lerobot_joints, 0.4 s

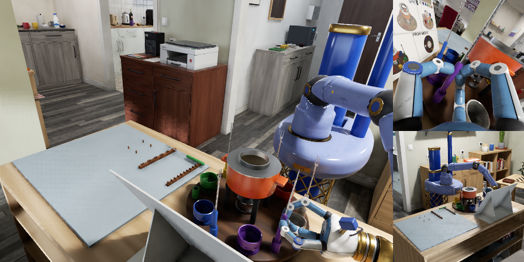R joints -40 74 -7 68 -65 100 -126, 569 82 115, 20 -98 -1, -98 -20 -3, 6, tips 0 -16 131, 8 6 130, -4 5 131. Torso joints 463. Base. Camera 1037 176 531, -72 -54 -44, -62 79 6
{"j1.pos": -39.6, "j2.pos": 74.5, "j3.pos": -7.0, "j4.pos": 67.5, "j5.pos": -64.9, "j6.pos": 100.3, "j7.pos": -125.7, "grip.pos": 4, "thumb_x.pos": 0.0, "thumb_y.pos": -16.2, "thumb_z.pos": 131.4, "index_x.pos": 7.9, "index_y.pos": 5.8, "index_z.pos": 130.5, "middle_x.pos": -3.6, "middle_y.pos": 5.3, "middle_z.pos": 131.1, "t1.pos": 462.9, "forward.pos": 0.0, "left.pos": 0.0, "turn_left.pos": 0.0}

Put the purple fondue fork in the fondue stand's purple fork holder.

{"j1.pos": -39.6, "j2.pos": 75.2, "j3.pos": -7.0, "j4.pos": 67.0, "j5.pos": -64.8, "j6.pos": 100.2, "j7.pos": -125.5, "grip.pos": 0, "thumb_x.pos": 0.0, "thumb_y.pos": -4.2, "thumb_z.pos": 123.5, "index_x.pos": -4.7, "index_y.pos": -2.1, "index_z.pos": 119.7, "middle_x.pos": 10.0, "middle_y.pos": -5.8, "middle_z.pos": 117.6, "t1.pos": 463.0, "forward.pos": 0.0, "left.pos": 0.0, "turn_left.pos": 0.0}
